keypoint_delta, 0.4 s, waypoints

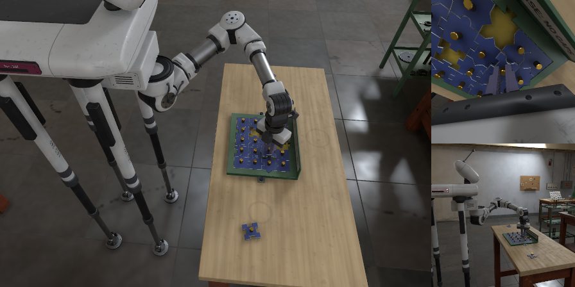R 193 876 672, 0 100 0, 72 0 -69, 11. Base. Camera 916, 0 78 62, 100 0 0

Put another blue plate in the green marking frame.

R499510500508501492493501507 B500500500
